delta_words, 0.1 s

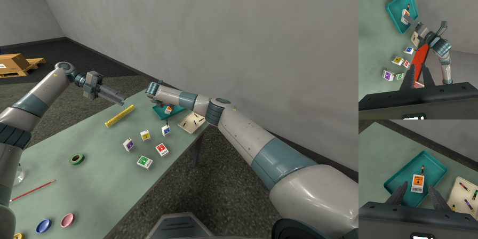R -82 551 664, 18 84 51, 94 0 -33, 71. L -291 368 493, 85 49 -17, 52 -84 17, 22. Camera 611, 0 71 70, 100 0 0

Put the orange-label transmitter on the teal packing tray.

R left 7 up 46 near 20 tipaway 0 open 3 L right 0 tipaway 0
